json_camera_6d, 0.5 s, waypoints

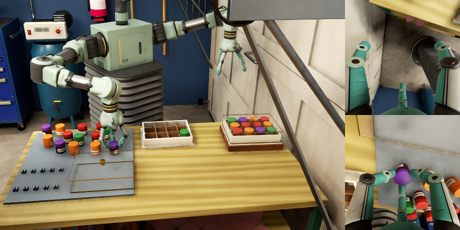R -237 113 1361, 0 89 45, -97 -10 20, 34, tips 0 -26 146, 22 13 146, -21 11 146. L 271 -232 1659, -1 89 45, -62 35 -70, 142, tips 0 82 147, 71 -41 147, -71 -41 147. Base. Camera 769, 0 -89 -45
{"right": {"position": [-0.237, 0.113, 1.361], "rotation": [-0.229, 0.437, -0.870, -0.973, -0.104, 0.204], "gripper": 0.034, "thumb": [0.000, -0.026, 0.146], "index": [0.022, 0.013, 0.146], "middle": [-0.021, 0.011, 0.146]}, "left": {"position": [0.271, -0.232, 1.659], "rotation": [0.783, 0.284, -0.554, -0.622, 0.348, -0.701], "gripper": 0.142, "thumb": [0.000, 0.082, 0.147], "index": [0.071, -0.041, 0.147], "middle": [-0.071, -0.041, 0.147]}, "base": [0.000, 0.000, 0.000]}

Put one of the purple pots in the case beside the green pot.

{"right": {"position": [-0.224, 0.067, 1.344], "rotation": [-0.098, 0.449, -0.888, -0.995, -0.047, 0.086], "gripper": 0.019, "thumb": [0.000, -0.016, 0.142], "index": [0.008, 0.006, 0.140], "middle": [-0.008, 0.005, 0.140]}, "left": {"position": [0.271, -0.232, 1.659], "rotation": [0.783, 0.284, -0.554, -0.622, 0.348, -0.701], "gripper": 0.142, "thumb": [0.000, 0.082, 0.147], "index": [0.071, -0.041, 0.147], "middle": [-0.071, -0.041, 0.147]}, "base": [0.000, 0.000, 0.000]}
